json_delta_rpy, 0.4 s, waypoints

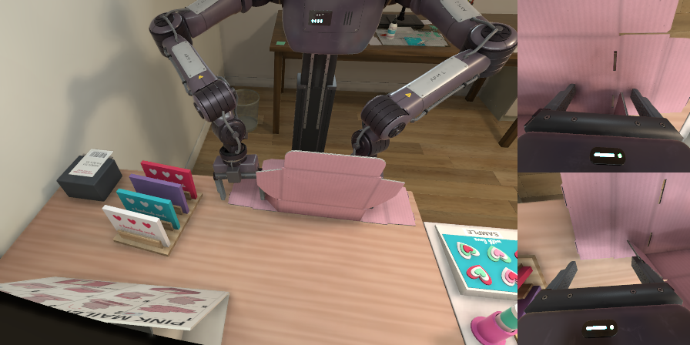R 530 -221 892, 15 13 -98, 0 99 13, 103. L 494 86 865, 3 0 -100, 14 99 0, 104. Base. Camera 1036 -107 1498, -70 -9 -71, -11 99 -2

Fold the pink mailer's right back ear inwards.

{"right": {"position": {"x": -1.5, "y": 68.2, "z": -16.0}, "rotation": {"roll": -7.2, "pitch": -2.8, "yaw": 1.4}, "grip": 0.95}, "left": {"position": {"x": 1.4, "y": -1.3, "z": -12.1}, "rotation": {"roll": 0.0, "pitch": 0.1, "yaw": -0.1}}, "base": {"forward": -0.2, "left": 0.6, "turn_left": 0.2}}
